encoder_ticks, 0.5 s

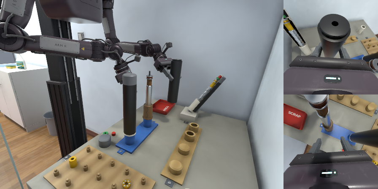R joints -13 22 -37 109 6 -64 23, 394 -84 190, 41 10 -91, 22 -97 0, 66. L joints 3 7 -19 90 -21 -35 10, 577 25 262, 66 -45 -60, -56 -83 1, 53. Torso joints 929. Base. Camera 617 -699 420, -27 90 -34, 96 29 3
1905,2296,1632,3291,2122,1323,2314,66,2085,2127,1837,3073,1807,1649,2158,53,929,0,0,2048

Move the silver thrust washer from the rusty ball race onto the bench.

2004,2194,1685,3405,2097,955,2372,44,2131,2102,1808,2814,1885,1848,2084,43,929,0,0,2048
